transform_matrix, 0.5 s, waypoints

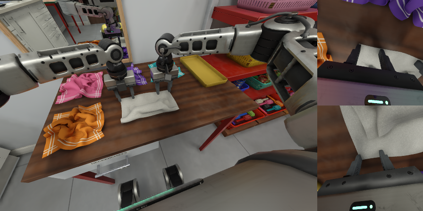R 483 -163 744, 0 0 -100, -2 100 0, 49. L 490 20 744, 0 0 -100, 2 -100 0, 50. Base. Head -17 50. Camera 113 -23 1099, 61 -19 -77, -30 -96 0
right matrix: -1.000 -0.023 0.002 0.483 -0.023 1.000 0.000 -0.163 -0.002 0.000 -1.000 0.744; gripper: 0.049
left matrix: 1.000 0.023 0.001 0.490 0.023 -1.000 0.004 0.020 0.001 -0.004 -1.000 0.744; gripper: 0.050
base: 0.000 0.000 0.000
head: -0.300 0.876

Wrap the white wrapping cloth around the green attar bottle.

right matrix: -1.000 -0.023 0.002 0.484 -0.023 1.000 0.000 -0.162 -0.002 0.000 -1.000 0.742; gripper: 0.040
left matrix: 1.000 0.023 0.001 0.490 0.023 -1.000 0.004 0.018 0.001 -0.004 -1.000 0.742; gripper: 0.043
